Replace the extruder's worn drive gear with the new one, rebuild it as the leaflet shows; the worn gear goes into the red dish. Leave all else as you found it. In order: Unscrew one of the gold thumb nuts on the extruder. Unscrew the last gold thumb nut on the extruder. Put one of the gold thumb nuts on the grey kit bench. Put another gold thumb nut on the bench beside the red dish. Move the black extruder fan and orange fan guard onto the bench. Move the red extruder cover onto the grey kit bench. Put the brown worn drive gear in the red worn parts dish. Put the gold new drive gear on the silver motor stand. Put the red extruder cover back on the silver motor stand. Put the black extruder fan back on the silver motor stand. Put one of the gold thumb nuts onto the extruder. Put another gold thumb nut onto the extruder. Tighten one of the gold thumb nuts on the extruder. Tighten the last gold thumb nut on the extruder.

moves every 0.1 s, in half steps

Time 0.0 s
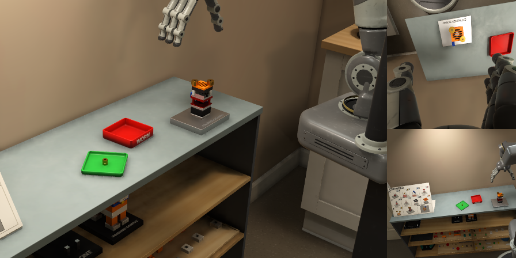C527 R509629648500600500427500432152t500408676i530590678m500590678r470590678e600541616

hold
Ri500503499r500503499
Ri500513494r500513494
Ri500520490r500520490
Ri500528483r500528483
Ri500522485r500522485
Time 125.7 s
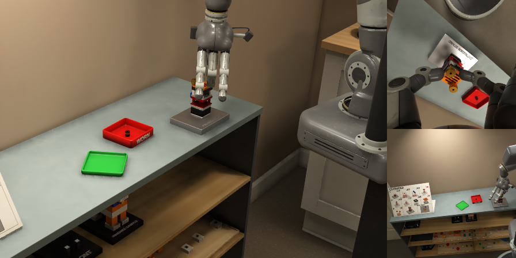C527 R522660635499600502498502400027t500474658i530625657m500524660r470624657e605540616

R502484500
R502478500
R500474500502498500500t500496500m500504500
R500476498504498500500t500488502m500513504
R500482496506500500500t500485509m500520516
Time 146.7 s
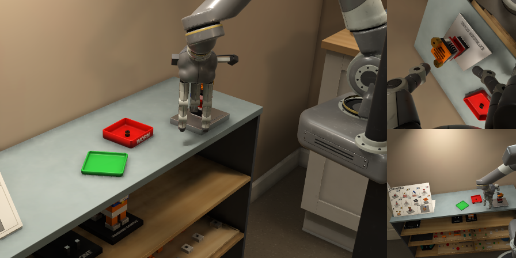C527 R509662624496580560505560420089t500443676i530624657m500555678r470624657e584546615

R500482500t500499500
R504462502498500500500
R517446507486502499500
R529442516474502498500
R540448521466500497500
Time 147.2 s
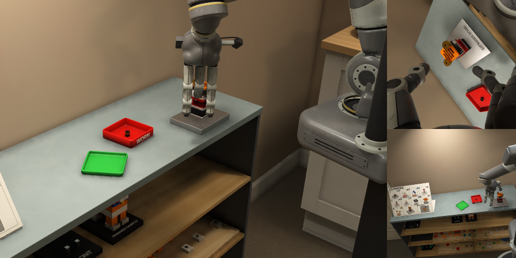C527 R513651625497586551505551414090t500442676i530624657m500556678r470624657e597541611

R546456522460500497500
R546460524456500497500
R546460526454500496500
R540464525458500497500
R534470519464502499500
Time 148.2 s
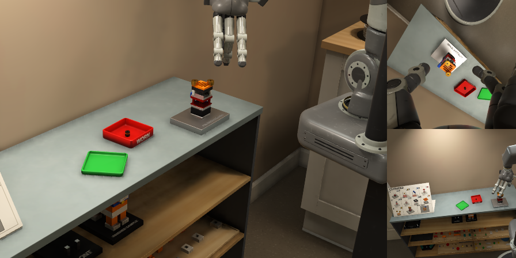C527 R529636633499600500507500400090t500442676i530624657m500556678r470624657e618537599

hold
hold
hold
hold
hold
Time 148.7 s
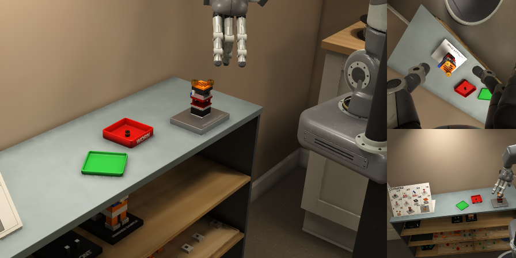C527 R529637633499600500507500400090t500442676i530624657m500556678r470624657e618537600

hold
hold
hold
hold
hold
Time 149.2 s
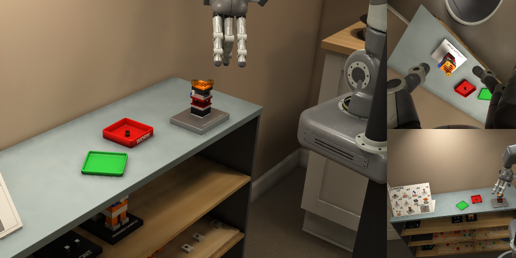C527 R529637633499600500507500400090t500442676i530624657m500556678r470624657e617537600

done
